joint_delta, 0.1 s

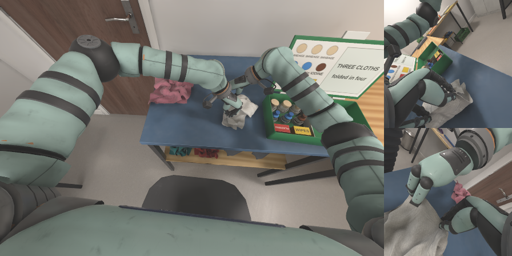R joints 57 41 -36 87 114 -92 -17, 523 -114 903, 0 0 -100, 5 100 0, 0, tips 13 32 105, 18 43 106, 3 40 104. L joints 95 27 -90 88 116 -44 -11, 441 -109 900, 0 0 -100, 5 100 0, 0, tips 12 -34 103, 18 -41 104, 2 -41 104. Torso joints 236. Base. Head 6 54. Camera 134 6 1341, 46 6 -88, 10 -99 -1

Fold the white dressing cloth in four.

R493474492485469518489500t503530484i498479489m502492495 L479512491508486512484500t504475487i498516492m502508495 T499 B500500500
